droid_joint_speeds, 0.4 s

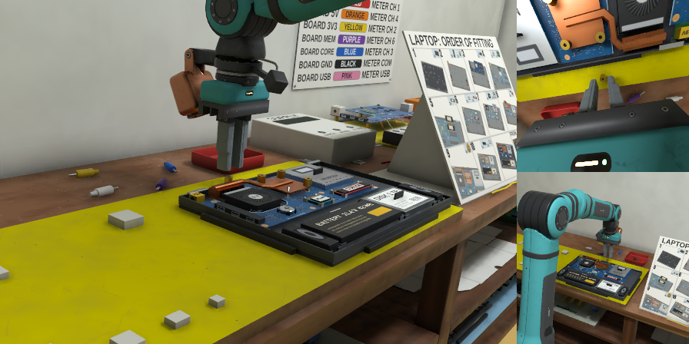R joints 13 6 104 0 70 0, 689 -141 852, -1 0 -100, 22 97 0, 19. Camera 317 675 1086, 36 -90 -27, -91 -39 10

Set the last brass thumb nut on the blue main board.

[0.00, 0.01, 0.02, 0.00, -0.03, 0.00, 0.83]
